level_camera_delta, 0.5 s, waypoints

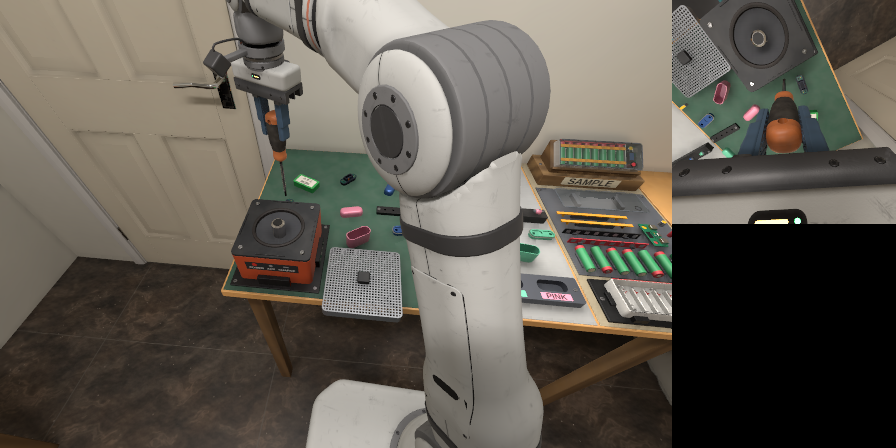R -115 307 516, 0 100 0, -85 0 53, 31. Base. Head 8 48. Camera 580, 0 74 67, 100 0 0

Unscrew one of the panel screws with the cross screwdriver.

R454489483500612500491 B500500500
